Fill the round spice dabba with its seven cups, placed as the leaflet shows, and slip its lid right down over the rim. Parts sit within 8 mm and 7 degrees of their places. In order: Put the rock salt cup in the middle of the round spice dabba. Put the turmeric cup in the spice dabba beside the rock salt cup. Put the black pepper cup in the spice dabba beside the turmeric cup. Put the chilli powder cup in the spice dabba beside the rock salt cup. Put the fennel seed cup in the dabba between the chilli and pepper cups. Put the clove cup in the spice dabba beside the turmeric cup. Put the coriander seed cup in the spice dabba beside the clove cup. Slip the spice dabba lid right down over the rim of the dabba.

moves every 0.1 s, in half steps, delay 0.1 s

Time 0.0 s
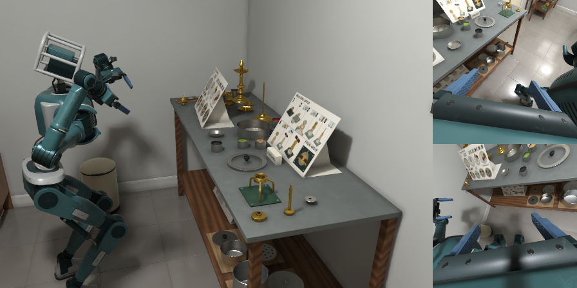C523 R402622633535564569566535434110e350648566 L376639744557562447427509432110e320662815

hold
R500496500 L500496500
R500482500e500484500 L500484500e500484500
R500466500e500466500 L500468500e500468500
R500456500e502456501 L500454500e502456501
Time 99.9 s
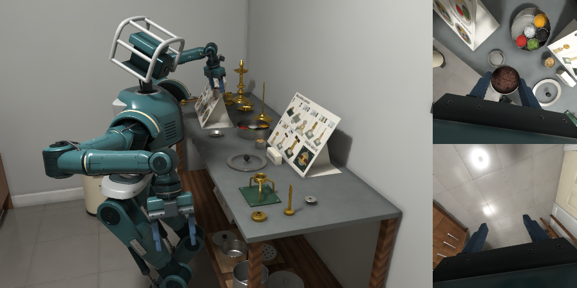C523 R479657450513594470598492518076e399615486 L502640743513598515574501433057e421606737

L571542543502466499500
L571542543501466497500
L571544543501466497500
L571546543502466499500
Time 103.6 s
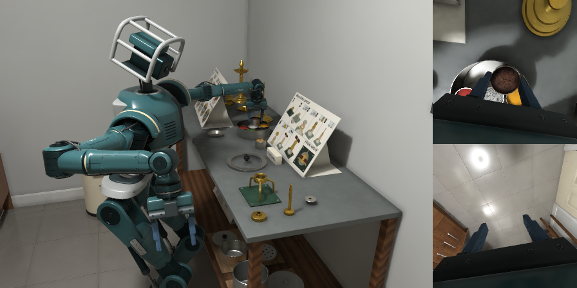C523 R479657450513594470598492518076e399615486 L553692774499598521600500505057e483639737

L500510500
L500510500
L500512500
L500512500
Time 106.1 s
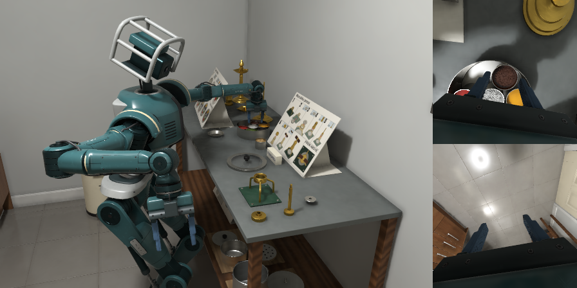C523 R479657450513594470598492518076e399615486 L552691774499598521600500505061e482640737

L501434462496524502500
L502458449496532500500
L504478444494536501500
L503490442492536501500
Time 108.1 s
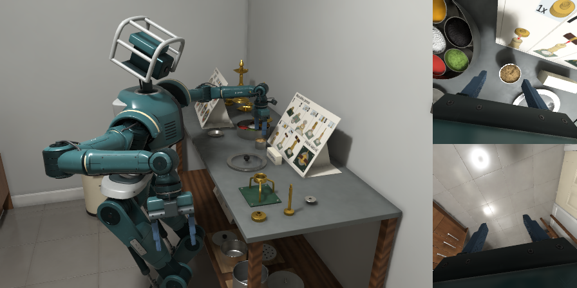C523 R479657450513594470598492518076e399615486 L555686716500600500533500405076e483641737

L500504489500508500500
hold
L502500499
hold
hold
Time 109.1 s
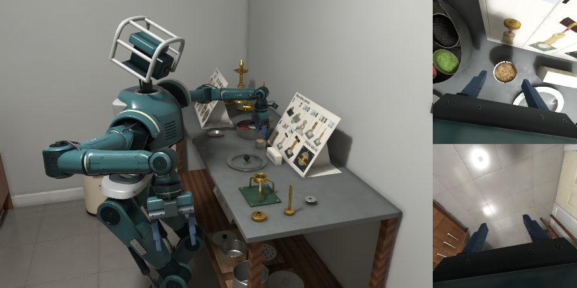C523 R479657450513594470598492518076e399615486 L554690713500600500527500404076e483642736

L497538499
L499530498
L500516500
L500504500
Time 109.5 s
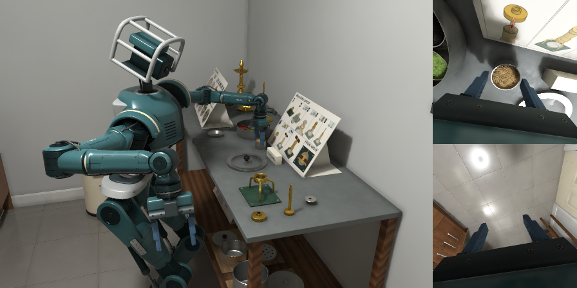C523 R479657450513594470598492518076e399615486 L554698712500600500527500404069e483644736

hold
L500500500500500500482
hold
hold
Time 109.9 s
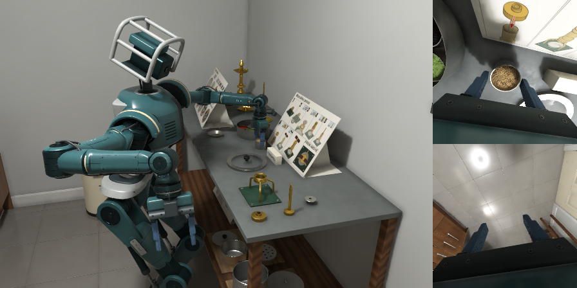C523 R479657450513594470598492518076e399615486 L554699712500600500527500404064e483644736

hold
hold
hold
L500478500500500500490
L501454502
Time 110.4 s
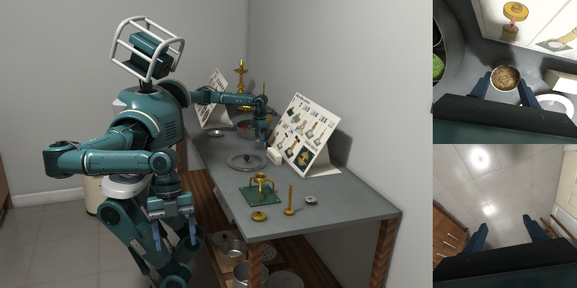C523 R479657450513594470598492518076e399615486 L554698712500600500527500404056e483644736

L498428510500504500500
L492416521500510500500
L486424543500522500500
L482444563501532502500
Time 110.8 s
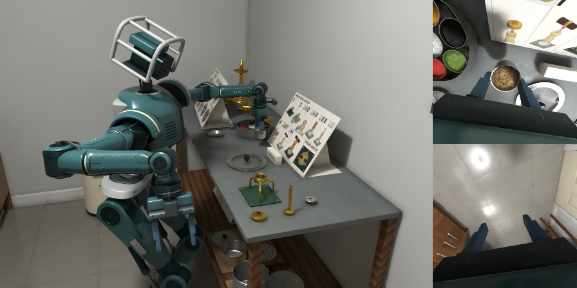C523 R479657450513594470598492518076e399615486 L553682716501600500522500402056e482640737

L481466572500536500500
L480482574500538500500
L478492573500538500500
L479496572502536499500
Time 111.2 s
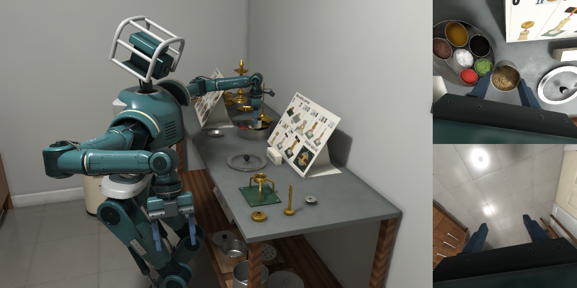C523 R479657450513594470598492518076e399615486 L548676731500600500494500400056e476634741

L480500574502536499500
L480500574500538500500
L479500572500538500500
L479500572502538499500
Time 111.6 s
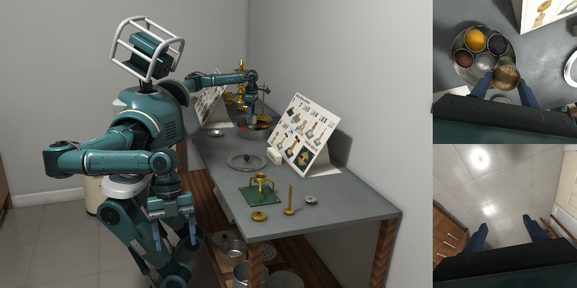C523 R479657450514594470598492518076e399615486 L544675748500600500466500406056e470628743

L479502572502538499500
L479504572502536499500
L480512570500536500500
L482520564500532500500
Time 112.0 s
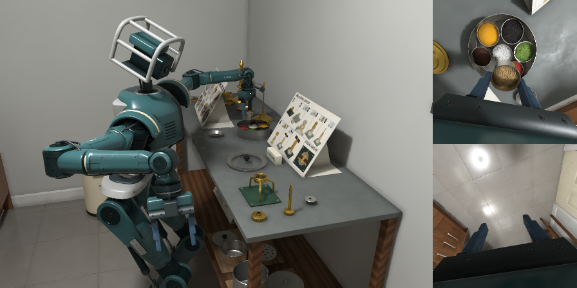C523 R479657450514594470598492518076e399615486 L539676763500600500442500419056e467625744

L488528542502522499500
L494532520503512501500
L499520507
hold
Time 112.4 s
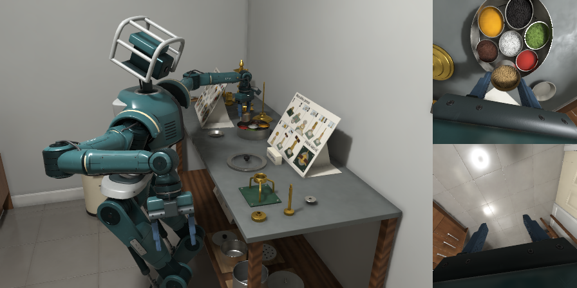C523 R479657450514594470598492518076e399615486 L537682771500600500430500428056e467626744

hold
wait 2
L500502500
L502504499497500499500
L502508499
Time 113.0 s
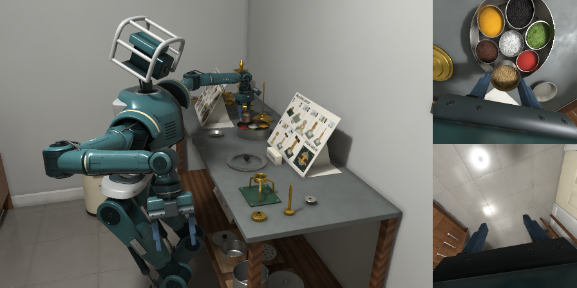C523 R479657450513594470598492518076e399615486 L537683772500600500430500428056e467626744

L502510499
L500512500
L498510501
L498508501
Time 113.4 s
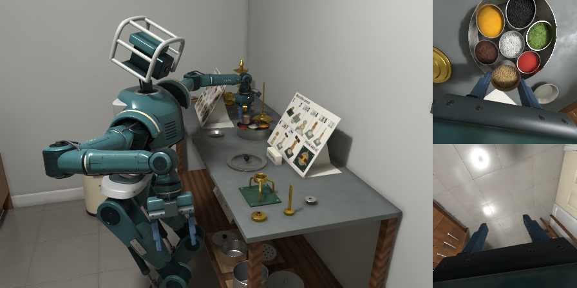C523 R479657450513594470598492518076e399615486 L537685771500600499430500428056e468627744

L498508501
L500510500
L500510500
L500512500
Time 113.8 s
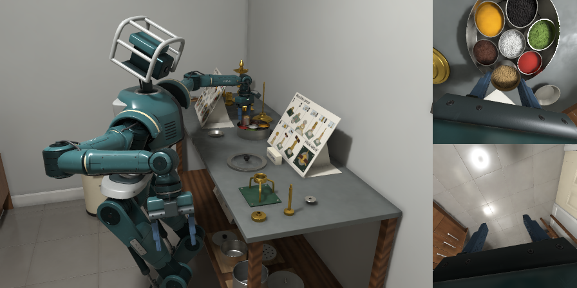C523 R479657450513594470598492518076e399615486 L537687772500600499430500428056e467627744

L500512500
L500510500
L500510500
L500510500
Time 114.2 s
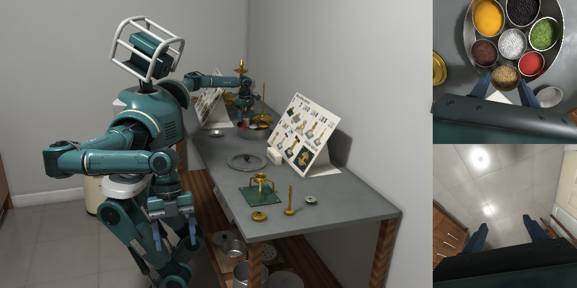C523 R479657450513594470598492518076e399615486 L537690772500600499430500428056e468627744

L500510500
L500510500
L500510500
L500512500
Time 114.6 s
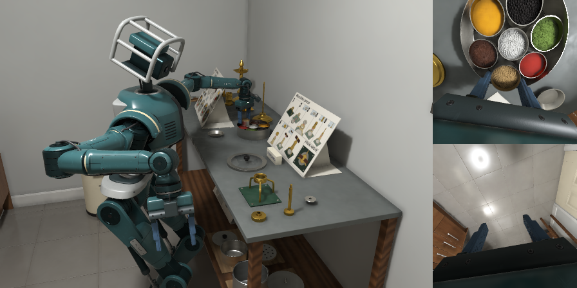C523 R479657450513594470598492518076e399615486 L537692772500600499430500428056e468628744

L500512500
L500510500
L498510501
L498510501
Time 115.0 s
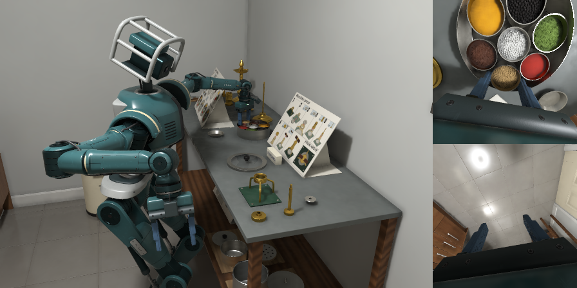C523 R479657450513594470598492518076e399615486 L537694772500600499430500428056e468629744

L500510500
L500512500
L500510500
hold
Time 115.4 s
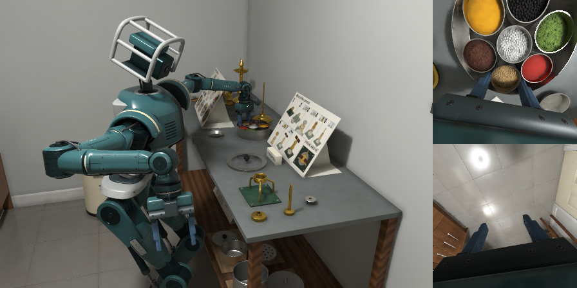C523 R479657450513594470598492518076e399615486 L537697772500600499430500428056e468629743

L500502500
L500502500
L500502500
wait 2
L500502500500500500510
L500502500500500500504
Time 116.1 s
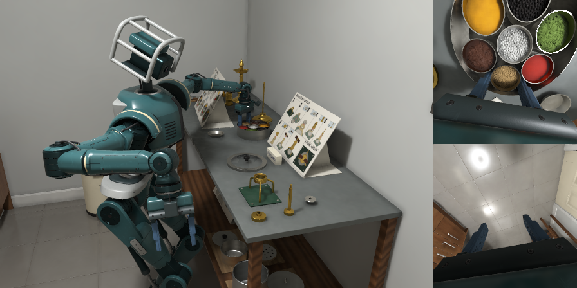C523 R479657450513594470598492518076e399615486 L537697772500600499430500428058e469629743

hold
hold
hold
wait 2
L500482500
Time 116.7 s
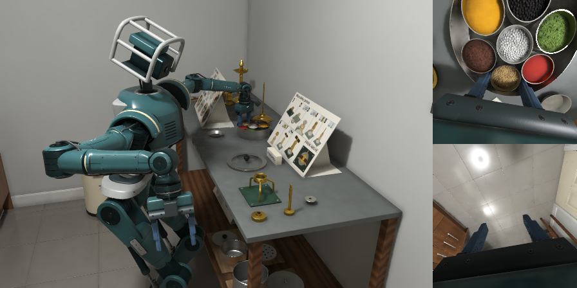C523 R479657450513594470598492518076e399615486 L537698772500600499430500428060e469629743

L499460498
L500436489501498497500
L498424477502496495490
L500434450503492492500
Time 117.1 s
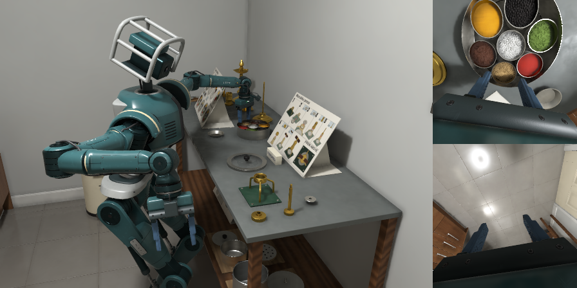C523 R479657450513594470598492518076e399615486 L537687770502600500431501427060e467626744

L501454423503488488500e453452503
L499474409504486485500e452458501
L499486402506486484500e464462498
L500494400504486485500e472468497
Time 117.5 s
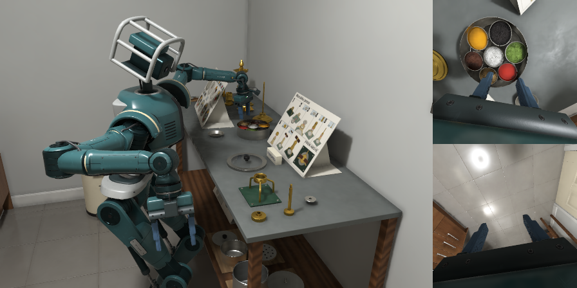C523 R479657450513594470598492518076e399615486 L537678753511599505438511422050e457616745

L500500400502484486500e486482498
L498502400501484488500e496496500
L498506400500486489500
L500508400496486491500
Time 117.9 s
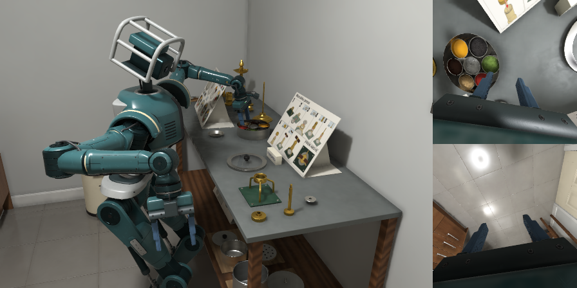C523 R479657450513594470598492518076e399615485 L537678731520597510449519416050e454612744

L498512400493486494500
L498514400491488495500
L498516400489488496500
L497516399488486497500
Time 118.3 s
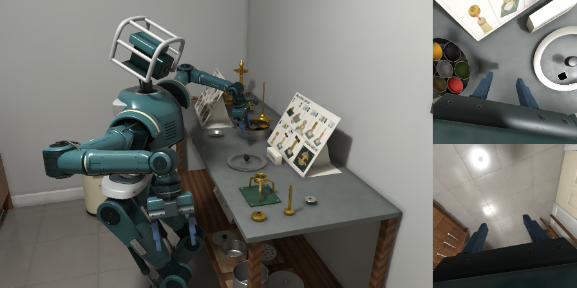C523 R479657450513594470598492518076e399615485 L536681709525597508459518411050e459617745

L497518399488486497500
L498520400486488497500
L498520400485488496500
L498520405485488496500
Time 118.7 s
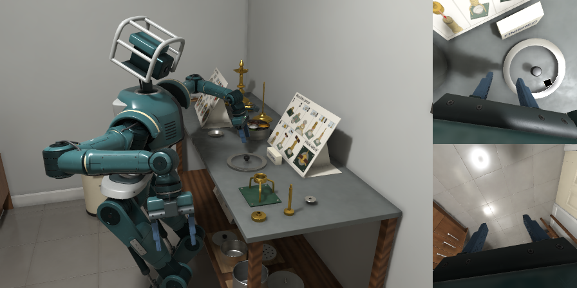C523 R479657450513594470598492518076e399615486 L536685687527596500468509406050e470630743

L497520414486490497500
L498514435488492499500
L499508459493496499500
L500504480496498500500
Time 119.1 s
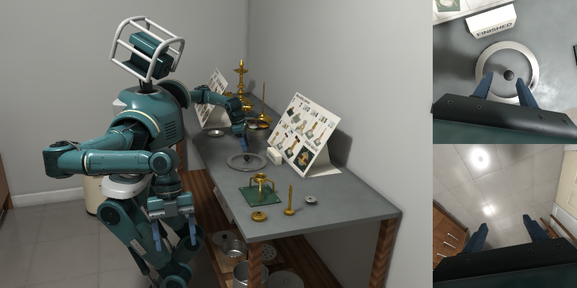C523 R479657450513594470598492518076e399615486 L535689670529595494476501403050e480643738

L499502494
hold
hold
hold
L501516497500500500495
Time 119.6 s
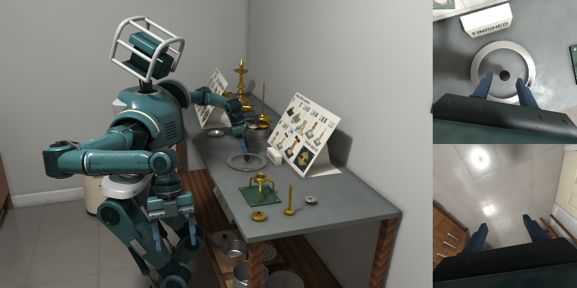C523 R479657450513594470598492518076e399615486 L535689669529595493476500403050e481645737

L503532497
L505540496
L503542497500500500493
L502538499
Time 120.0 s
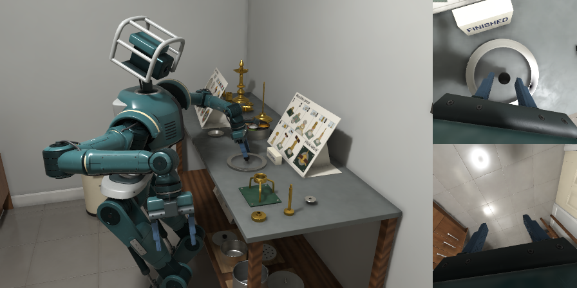C523 R479657450513594470598492518076e399615486 L536696668529595493476500403041e481647736

L500530500
L500516500
hold
L500500500
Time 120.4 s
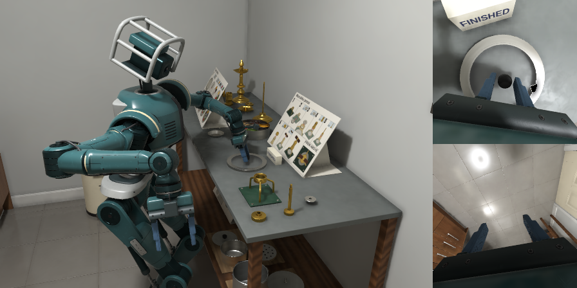C523 R479657450513594470598492518076e399615486 L536701668529595493476500403038e481649736

L500500500500500500480
hold
hold
hold
hold
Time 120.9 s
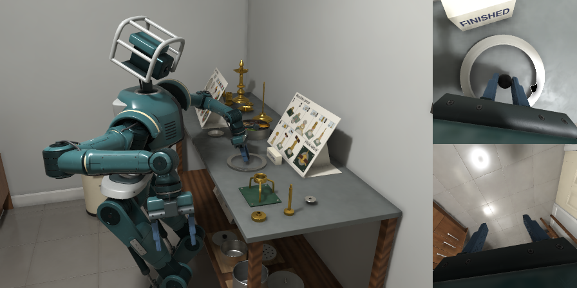C523 R479657450513594470598492518076e399615486 L536701668529595493476500403027e481649736

hold
L500480500
L501456502e506478504
L501430508500498500500
L502414519500494500500
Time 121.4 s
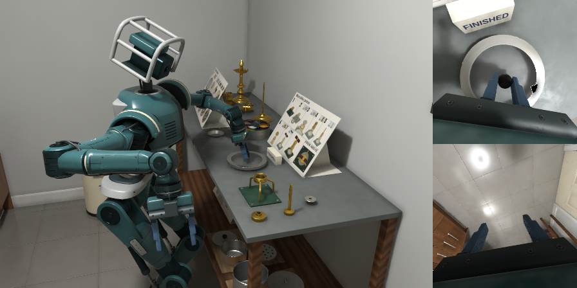C523 R479657450513594470598492518076e399615486 L536697668529595493476500403027e482647736

L506416543500486500500
L511430569502478499500
L515448589500472500500
L515464598500468500500
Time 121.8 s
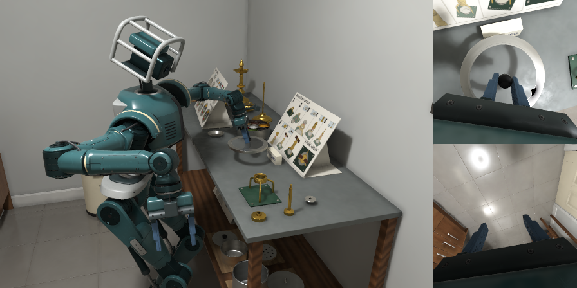C523 R479657450513594470598492518076e399615486 L538680677530595496486500401027e478638740

L516476602500466500500
L517482604502466499500
L516486606502466499500
L516488606500466500500
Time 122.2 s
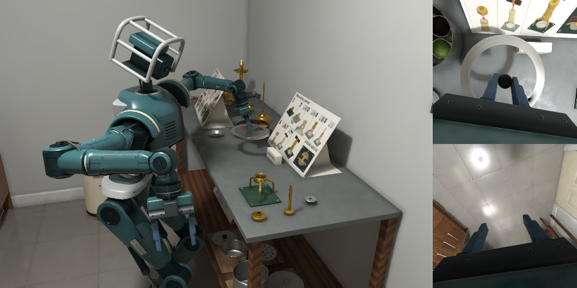C523 R479657450514594470598492518076e399615486 L541673699530595503511500401027e466625744

L515488605500466500500
L515490605502466499500
L514492605502464499500
L515494605500464500500
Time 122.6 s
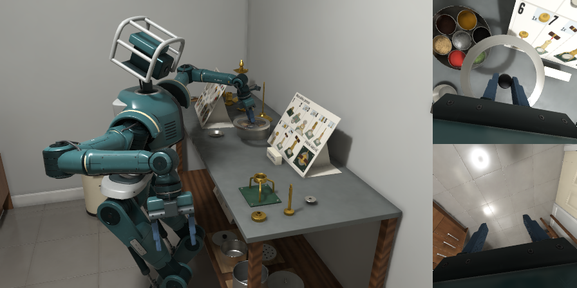C523 R479657450514594470598492518076e399615486 L544671723528595511537500407027e459617745

L516496606500466500500
L515500605502466499500
L513506599502468499500
L513512588500472500500
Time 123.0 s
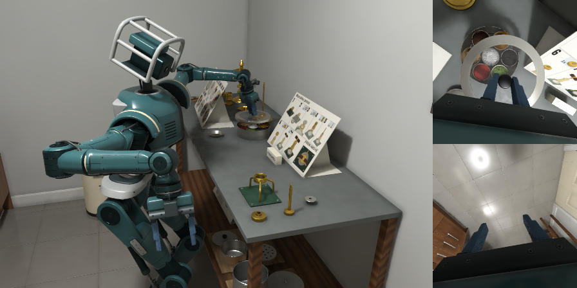C523 R479657450514594470598492518076e399615486 L548670746524595518560500420027e460617745

L509520560500480500500
L504524529502490499500
L502516510502496499500
hold
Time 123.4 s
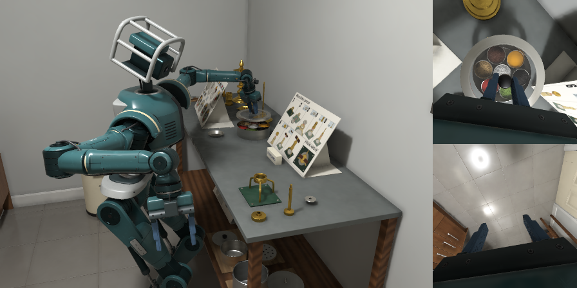C523 R479657450513594470598492518076e399615486 L549674760522595522572500430027e463621744

hold
hold
hold
L499510498
L499524498
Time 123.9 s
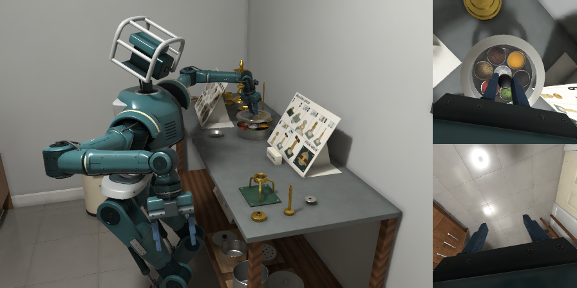C523 R479657450513594470598492518076e399615486 L550675760522595522572500431027e463621744

L502534499
L502536499
L500532500
L499522498
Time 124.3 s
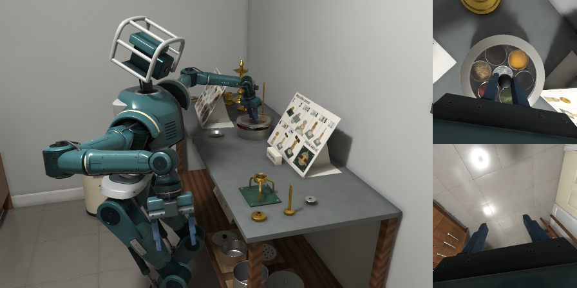C523 R479657450513594470598492518076e399615486 L550683760521595522572500430027e463622744

L499510498
L500502500
hold
hold
hold
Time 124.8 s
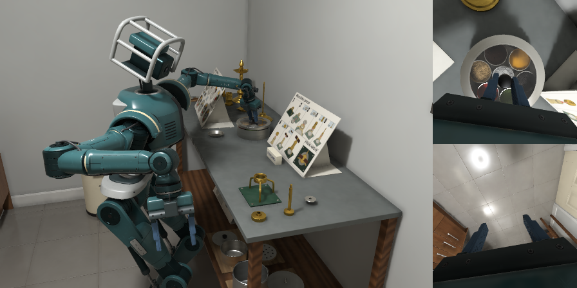C523 R479657450513594470598492518076e399615486 L550685760522595522572500430027e464622744

L500500500
L500504500
L500506500
L499504498
L499504498
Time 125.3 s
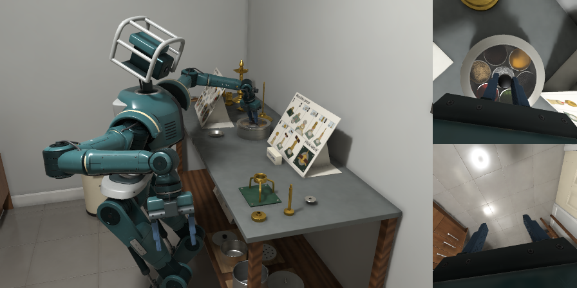C523 R479657450513594470598492518076e399615486 L550686760522595522572500431027e464622744

L500504500
L500504500
L500504500
L500506500
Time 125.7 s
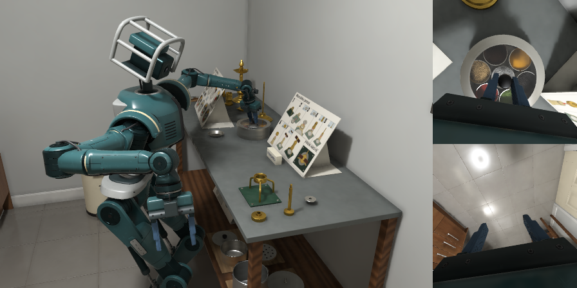C523 R479657450513594470598492518076e399615486 L550687760522595522572500430027e464623744

L500506500
L500504500
L500504500
L499504498
